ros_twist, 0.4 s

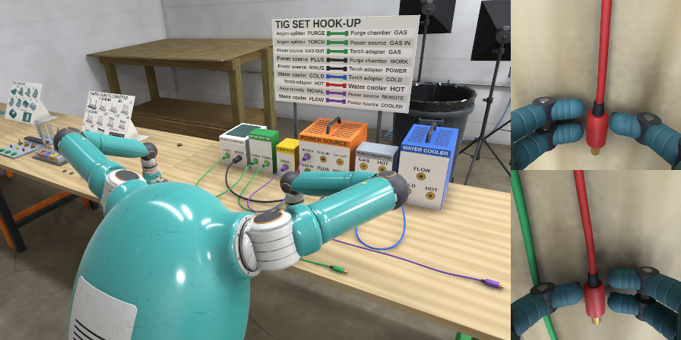R 414 -135 3, 1 -12 -99, 100 0 0, 20, tips 0 -20 129, 12 17 130, -12 17 131. L 409 541 1, 0 12 -99, -100 -1 0, 20, tips 0 20 129, 12 -17 130, -12 -18 131. Base. Camera -435 -561 762, 74 51 -44, 54 -84 -7

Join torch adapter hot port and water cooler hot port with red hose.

right_twist: {linear: {x: 0.000, y: 0.000, z: 0.000}, angular: {x: 0.00, y: 0.00, z: 0.00}}
right_gripper: {position: 0.008}
right_thumb: {thumb_x: 0.000, thumb_y: 0.010, thumb_z: 0.000}
right_index: {index_x: 0.000, index_y: -0.013, index_z: 0.000}
right_middle: {middle_x: 0.000, middle_y: -0.013, middle_z: 0.000}
left_twist: {linear: {x: 0.000, y: 0.000, z: 0.000}, angular: {x: 0.00, y: 0.00, z: 0.00}}
left_gripper: {position: 0.009}
left_thumb: {thumb_x: 0.000, thumb_y: -0.010, thumb_z: 0.000}
left_index: {index_x: 0.000, index_y: 0.008, index_z: 0.002}
left_middle: {middle_x: 0.000, middle_y: 0.013, middle_z: 0.000}
cmd_vel: {linear: {x: 0.000, y: 0.000}, angular: {z: 0.000}}
